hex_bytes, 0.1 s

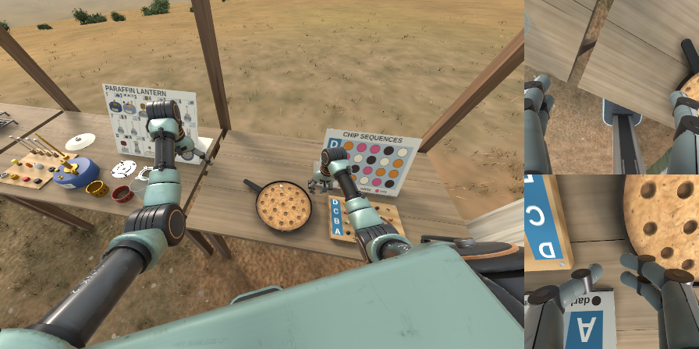R 265 708 447, 0 100 0, -98 0 18, 18, tips 0 -18 145, 12 17 146, -12 17 146. L -282 526 447, 0 100 0, 97 0 24, 126, tips 0 75 145, 12 -74 147, -12 -74 147. Base. Camera 793, 0 79 61, 100 0 0

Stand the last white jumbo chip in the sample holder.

7D1920803800800800DB6800800800800800800800800800800800800800800800000800800800800800800800800800800800800
